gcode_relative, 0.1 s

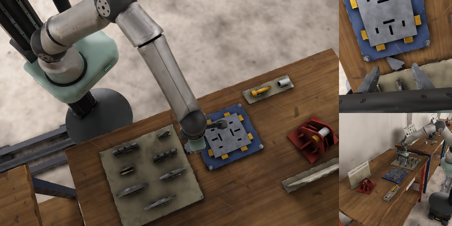R 609 85 91, 8 9 -99, 79 -61 1, 64. Camera 693 -165 1045, -21 27 -94, 77 63 0

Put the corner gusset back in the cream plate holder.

G91 G1 X-0.8 Y-0.7 Z-3.0 A-1.8 B1.1 C3.2 S64.3
